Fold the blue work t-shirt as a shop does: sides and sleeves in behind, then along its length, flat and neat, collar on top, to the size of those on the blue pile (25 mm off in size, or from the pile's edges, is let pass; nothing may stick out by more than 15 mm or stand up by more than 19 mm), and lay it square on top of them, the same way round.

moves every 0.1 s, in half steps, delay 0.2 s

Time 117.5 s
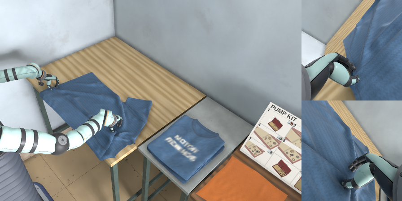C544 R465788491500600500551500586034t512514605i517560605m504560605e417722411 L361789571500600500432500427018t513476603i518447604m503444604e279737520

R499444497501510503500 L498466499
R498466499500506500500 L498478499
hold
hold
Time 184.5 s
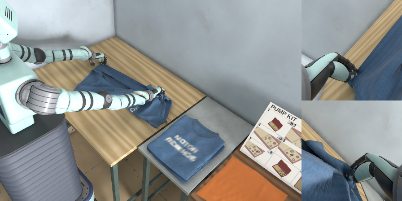C544 R528783553544582536564443552000t512535603i516548605m503548605e452723478 L431787636521595521432530433000t512463603i518454605m503455603e347731571

hold
hold
L498496499
hold
hold
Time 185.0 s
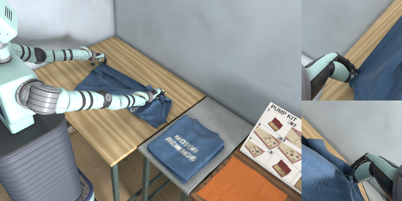C544 R528784552544583536564444552000t512535603i516548605m503548605e451723478 L431787636522595521432530434000t512463603i518454605m503455603e348731571

hold
hold
hold
L497494496
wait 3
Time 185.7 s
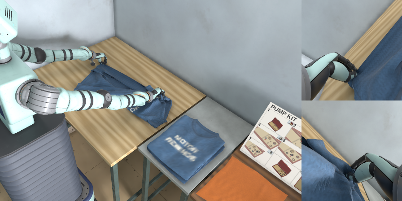C544 R528784553544583536564444552000t512535603i516548605m503548605e451723478 L431787636522595521432530433000t512463603i518454605m503455603e348731571

hold
Rt502508496i501492497m500499499 Lt502493497i499506497m500499500
Rt501492500i502505499m500509500 Lt501509501i500493500m500488502
Rt500480501i502515500m500516500 Lt500522502i500483500m500481502
Rt500477501i501518500m500517500 Lt500525502i500481500m500483501
Rt500482501 Lt500518501m500488500
Rt500492500i500506500m500505500 Lt500508500i500494500
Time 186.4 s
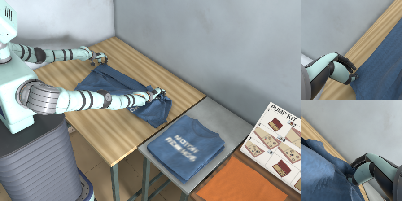C544 R528784553544583536564444552019t513525604i517556605m503558605e451723478 L431787636522595521432530433019t513475604i518444605m503442605e348731571

hold
hold
hold
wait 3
R492494498499500502500e503512486 L497492496
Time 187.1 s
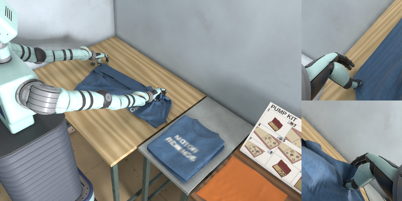C544 R528784553544583536564444552040t513513604i517566605m503566605e452723478 L431787636522595521432530433040t513487605i518434605m503434605e348731571

R495486497e504528469 L497486496
R499474493e502538456 L497478496
R502462487498500499500 L497472496499500502500
R498454486497500501500 L495466496
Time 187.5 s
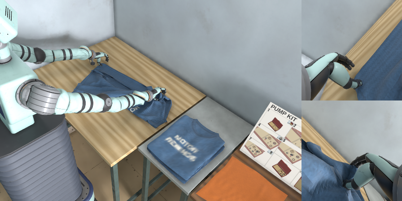C544 R527782553543583535565445552040t513513604i517566605m503566605e452728472 L431785636522595521432530433040t513487605i518434605m503434605e346731572

R493448488498500504500 L494458495499500502500
R491442487497500505500 L492456494496500503500
R492438485495500506500 L490458493496500505500
R490436479492502512500 L484458492495498506500e483488516
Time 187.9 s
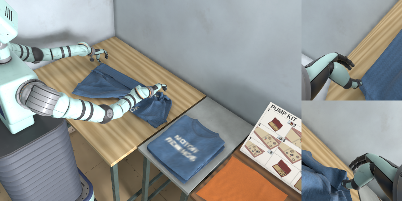C544 R527772550541585533566447553040t513513604i517566605m503566605e456732461 L430777635520596520431528433040t513487605i518434605m503434605e342731573

R490434475490504515500 L478458489493498505500
R489430468490504515500 L471458486493498505500
R487428463489504517500 L464456482492496507500
R484428456487504518500 L458456477492496507500
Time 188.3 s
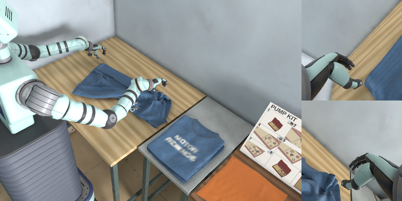C544 R524758545533591526572458555040t513513604i517566605m503566605e461731453 L425769633516598515431522431040t513487605i518434605m503434605e336730576

R482428451487506518500 L452458474492498507500
R483430445489506517500 L444462473492498507500
R482434442489506517500 L439466470492496507500
R481438439488506516500 L438470467492496507500
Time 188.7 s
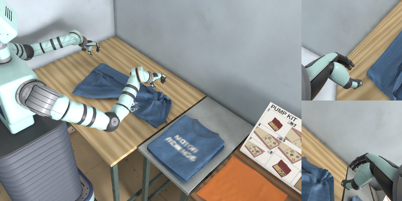C544 R520743534522596516578473556040t513513604i517566605m503566605e464729448 L415760628510599510432514428040t513487605i518434605m503434605e326730577

R479442438488504516500e513486486 L436474466492498507500
R480450437489504517500 L435480468494498508500
R482456438490506515500 L435484468494498508500
R483462445491506513500 L440490468493498505500
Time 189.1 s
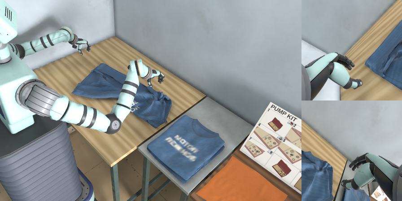C544 R515731520511599508582487556040t513513604i517566605m503566605e466727444 L401755621505600506433508426040t513487605i518434605m503434605e314730577

R484468450492506512500 L447492472494498504500
R488474456493504510500 L455494478496498505500
R491480464494504508500 L462496481496498505500
R492486476 L473498487
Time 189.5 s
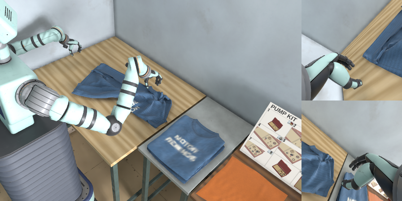C544 R511725509504600502584496554040t513513604i517566605m503566605e467727442 L390753615502600502434503425040t513487605i518434605m503434605e306729576

R495490484498502504500 L484498492
R498494490 L492496494
hold
hold
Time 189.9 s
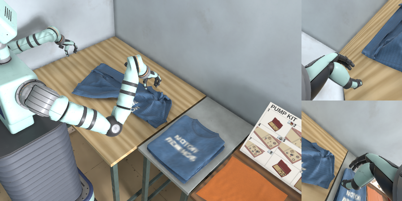C544 R510723505500600500584500554040t513513604i517566605m503566605e468726440 L385753612501600501434501425040t513487605i518434605m503434605e300728574

hold
hold
hold
L500498500
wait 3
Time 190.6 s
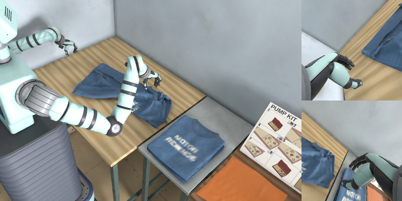C544 R510723505500600499585500553040t513513604i517566605m503566605e468726440 L385753612500600501434501425040t513487605i518434605m503434605e300728574

B503500500
B513500500
B522500500
B522500500
B514500500
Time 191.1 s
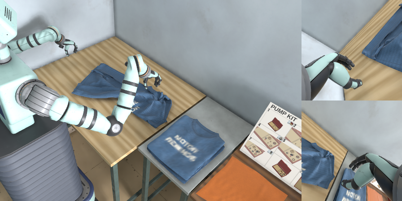C544 R512722506501600500585500553040t513513604i517566605m503566605e471726444 L386753614501600501434501425040t513487605i518434605m503434605e304728578

L497496496
hold
hold
hold
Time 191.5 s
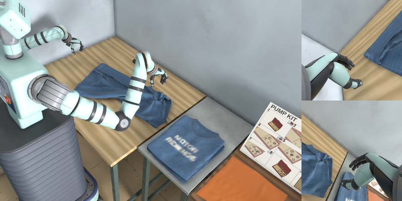C544 R518724513499600499585501553040t513513604i517566605m503566605e474726447 L393754620500600500434500425040t513487605i518434605m503434605e306728581

hold
hold
hold
L497494496500500500500
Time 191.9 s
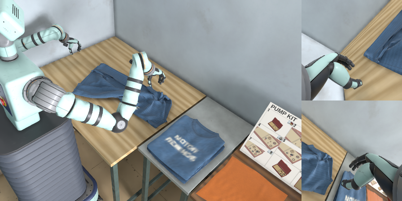C544 R516722510500600500585500553040t513513604i517566605m503566605e474726447 L390753618501600501434501425040t513487605i518434605m503434605e306728580

hold
Rt500502500i500498500m500499500 Lt500497500i500502500m500502500
R500500500t500505500i500495500m500496500 L500498496t500494500i500505500m500505500
R502506505500498500500 L504500493500498500500
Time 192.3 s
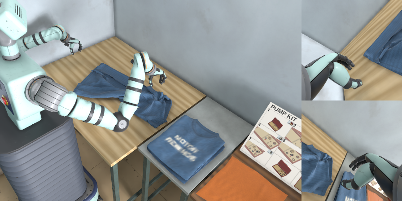C544 R516723511500600499585500553040t513513604i517566605m503566605e474726446 L391753619500600500434500425040t513487605i518434605m503434605e306728581

R503514508500496500500i500495500m500496500 L505502485500496500500t500495500i500505500m500505500
R505520509501494498500t500504500i500495500m500496500 L505502476500496500500t500496500i500505500m500505500
R505526512503494499500m500496500 L505504467500494500500i500502500m500501500
R506534514503492499500 L506508461500492500500t500499500m500501500
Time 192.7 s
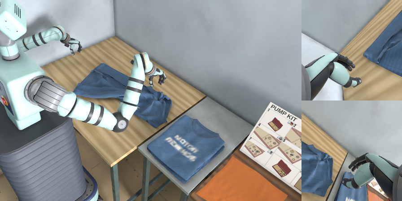C544 R517725512500600499584500555031t513518604i517560605m503562605e473727446 L392754616500600500436500423029t513481605i518440605m503440605e307729580

R507544517502490496500t500502500i500497499m500499500 L508512457500490500500t500497499i500502500m500501500
R507550521504488497500t500499500i501500500 L510516452500490500500t501490497i499507498m500504499
R509556522503486499500t500502500i500498500 L511522450500490500500t500499500i500501500m500501500
R511560523504486497500t500509498i500494499m500497499 L510524449500488500500m500501500
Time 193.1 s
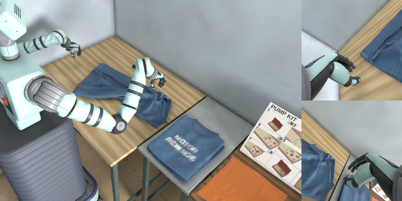C544 R519733515501600500580499560025t513520604i517557605m503558605e472729446 L393756609500600500440500420025t513479605i518442605m503441605e308733578

R511562523504486497500t500500501i500501500m500500501 L510528447500486500500
R511564523504484497500t500499501m500500501 L510532447500486500500
R511568523504484495500 L509534451500486500500
R509568522504486495500 L508534453500486500500t500501500
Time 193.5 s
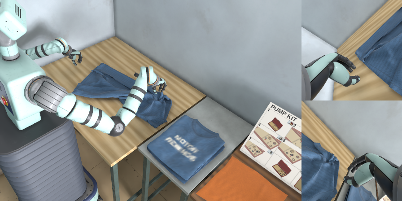C544 R522749522502600502572497569019t513524604i518554605m503558605e469733446 L396763596500600501449501414022t513477604i518443605m503443605e313742570

R507566521504486497500 L506536456500486500500
R508562520504484497500 L506536461500488500500
R509560518501486498500 L506534465500490500500
R508556515500488500500 L504534469500490500500
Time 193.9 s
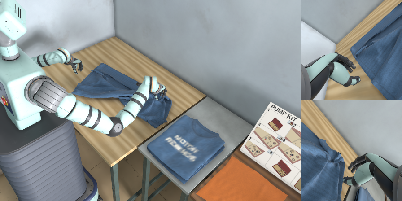C544 R524763527504600505565494576024t513521605i518557605m503558606e467734447 L398771587500600501458501409023t513478604i518443605m503443605e316747563

R507550512500488500500 L502534474500492500500
R506542510500490500500 L502532479498492499500e504508487
R504536506500492500500 L502526483500494500500e504504493
R502528505500492500500 L500522487500496500500
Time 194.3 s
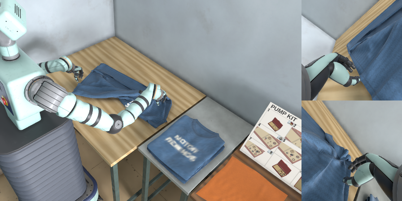C544 R526776530503600505556494582024t513521605i518557605m503558606e467733451 L399779580500600501465501406023t513479604i518443605m503443605e318751556

R503516504 L500514491
R502510501500498500500 L498508495500498500500
hold
R497498501 L498500499
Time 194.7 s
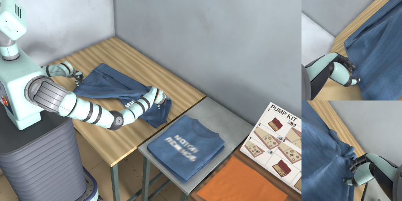C544 R527783532503600505552494585024t513521605i518557605m503558606e467732455 L400785577500600500468500405023t513479604i518443605m503443605e318752555

hold
hold
hold
hold
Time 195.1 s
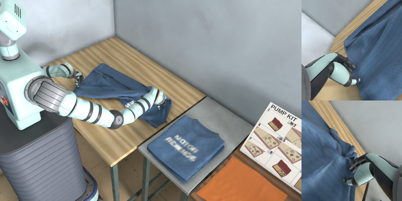C544 R527784532503600505551494586024t513521605i518557605m503558606e467732455 L400785577500600500469500405023t513479604i518443605m503443605e318752554

hold
R498494499
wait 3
R496496500500498500500
L501500498
R496498500497496501500 L501502498
R496500500 L501502498
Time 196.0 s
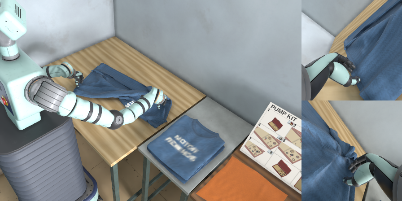C544 R527784532503600505551494586024t513521605i518557605m503558606e467732455 L400785577500600500469500405023t513479604i518443605m503443605e318752554

R493502501497496501500 L500504500
R493504501497494501500 L500506500
R494504499496494503500 L500506500
R496504500495494502500 L500506500
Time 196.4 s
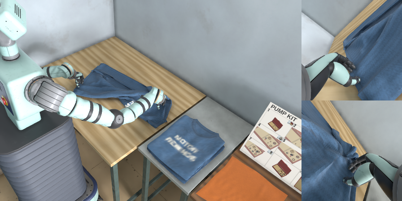C544 R526785532502600503548497588024t513521605i518557605m503558606e467731457 L400787577500600500469500405023t513479604i518443605m503443605e318752554

R497506501497494501500 L498506499
R498508499497496501500 L498504499
R496508498 L498504499
R496510498 L498504499
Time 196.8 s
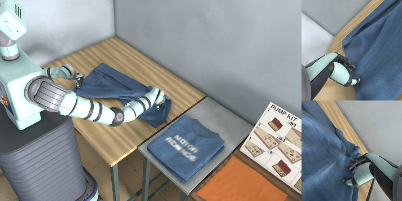C544 R526787533500600501544499590024t513521605i518557605m503558606e468730459 L401789577500600500469500405023t513479604i518443605m503443605e318752554

R498510499 L498504499
R498506499
R498502499 L498502499
hold
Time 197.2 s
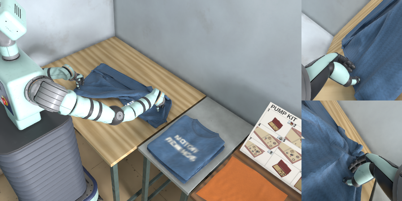C544 R526790533500600500544500590024t513521605i518557605m503558606e467730460 L401790577500600500469500405023t513478604i518443605m503443605e318752555

Lm500499500
Rt499500499m500499499
Li499500500m500499501
hold
Ri500501500m500501500
Rt500505499i500498499m500499500
R498498499t501511498i500494499m500497500 L498500499
Rt502517495i499489497m500495498
Rt502516495i499490497m500495498
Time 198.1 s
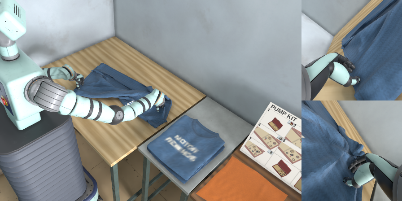C544 R526790533500600500544500590022t513523604i518557605m503557605e467730461 L401790577500600500469500405023t513478604i517443605m503443605e318752555

Rt501508498i500494499m500497499 Li501500501
Rt500500501i500500501m500499501 Lt500499500i501502500m500501500
Rt499498502 Lt500494499i500503499m500502499
R498498499t499497502i500501501m500499501 L498500499t501488497i500507498m500505499
